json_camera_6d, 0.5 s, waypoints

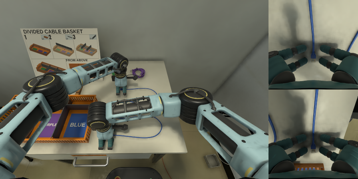R -117 219 554, 0 62 79, 0 79 -62, 28, tips 19 -22 109, 19 22 109, -19 22 109, -19 -22 109. L -72 6 721, 0 62 79, 1 79 -62, 28, tips 19 22 109, 19 -22 109, -19 -22 109, -19 22 109. Base. Head 0 52. Camera 1323, 0 -62 -79
{"right": {"position": [-0.117, 0.219, 0.554], "rotation": [1.000, -0.001, 0.002, 0.002, 0.786, -0.618], "gripper": 0.028, "thumb": [0.019, -0.022, 0.109], "index": [0.019, 0.022, 0.109], "middle": [-0.019, 0.022, 0.109], "ring": [-0.019, -0.022, 0.109]}, "left": {"position": [-0.072, 0.006, 0.721], "rotation": [1.000, -0.005, 0.007, 0.008, 0.787, -0.617], "gripper": 0.028, "thumb": [0.019, 0.022, 0.109], "index": [0.019, -0.022, 0.109], "middle": [-0.019, -0.022, 0.109], "ring": [-0.019, 0.022, 0.109]}, "base": [0.000, 0.000, 0.000], "head": [-0.001, 0.902]}

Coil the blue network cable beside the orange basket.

{"right": {"position": [-0.117, 0.219, 0.555], "rotation": [1.000, -0.001, 0.002, 0.002, 0.786, -0.618], "gripper": 0.015, "thumb": [0.019, -0.014, 0.109], "index": [0.019, 0.015, 0.109], "middle": [-0.019, 0.014, 0.109], "ring": [-0.019, -0.014, 0.109]}, "left": {"position": [-0.072, 0.007, 0.722], "rotation": [1.000, -0.005, 0.007, 0.008, 0.787, -0.617], "gripper": 0.014, "thumb": [0.019, 0.014, 0.109], "index": [0.019, -0.015, 0.109], "middle": [-0.019, -0.014, 0.109], "ring": [-0.019, 0.014, 0.109]}, "base": [0.000, 0.000, 0.000], "head": [-0.002, 0.903]}
